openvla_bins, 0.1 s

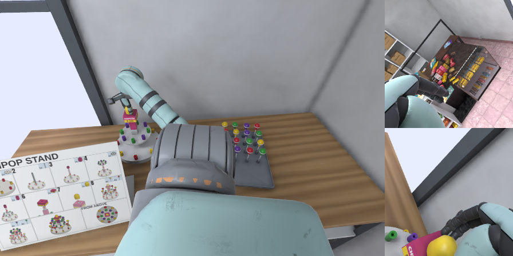R -264 -78 785, -1 72 70, -54 -59 60, 36, tips 12 15 105, 20 64 105, 5 64 106. L -448 312 -166, -1 72 69, 100 7 -6, 81, tips 13 10 103, 18 -89 104, 3 -90 105. Base. Head -85 44. Camera 719, 0 -72 -69

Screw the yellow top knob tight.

129 129 128 129 99 100 115 128 128 128 128 128 128 128 128 128 128 128 128 128 128 128 255 128 128 128 128 128 128 128 128 128 128 128 128 128 128
